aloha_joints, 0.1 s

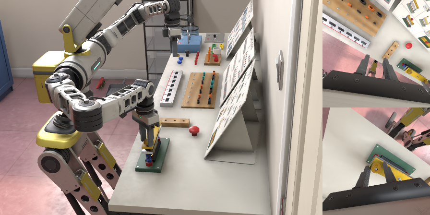R joints 98 55 -100 128 -89 84 -154, 341 -188 123, 0 0 -100, -72 69 0, 37. L joints 120 65 -94 111 -69 107 -111, 369 291 290, 0 0 -100, 35 -94 0, 39. Torso joints 384. Base. Camera 709 -1606 986, -19 87 -45, 98 19 -5
[2.095, 1.140, -1.637, 1.942, -1.210, 1.865, -1.934, 0.36, 1.705, 0.965, -1.743, 2.232, -1.546, 1.474, -2.689, 0.33, 0.384, 0.000, 0.000, 0.000]

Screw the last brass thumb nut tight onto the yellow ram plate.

[2.095, 1.140, -1.637, 1.942, -1.210, 1.865, -1.934, 0.36, 1.704, 0.965, -1.742, 2.232, -1.547, 1.474, -2.654, 0.00, 0.384, 0.000, 0.000, 0.000]
